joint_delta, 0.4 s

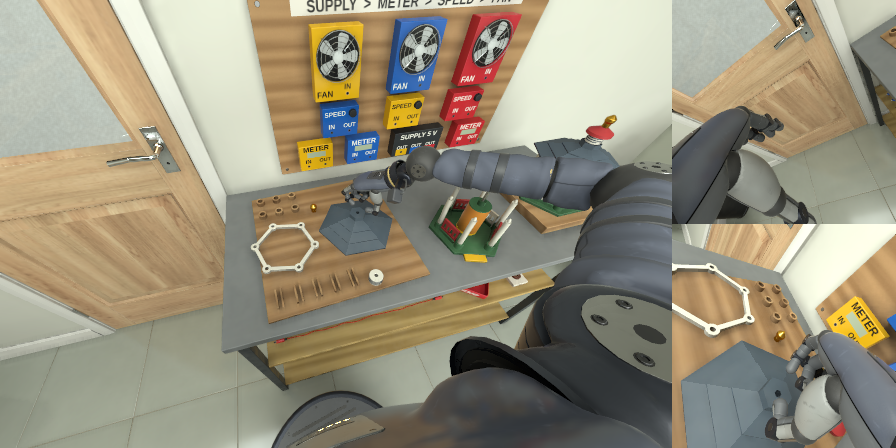R joints 72 72 -87 105 85 -34 -4, 534 -292 100, 7 8 -99, 81 58 11, 18, tips 17 25 106, 17 72 108, 6 44 75, -10 40 66, -22 39 59. L joints 90 87 -64 131 82 -83 44, 421 340 313, 0 0 -100, -100 0 0, 96, tips 15 12 123, 21 -106 124, 4 -106 125, -13 -107 122, -28 -104 102. Torso joints 709. Base. Camera 121 -32 597, 59 -27 -76, -41 -91 0

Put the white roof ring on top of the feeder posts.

R471382495557261437758494t501503500i501495500m500500499r500501500l501501500 L500501500500500501500500 B500500500
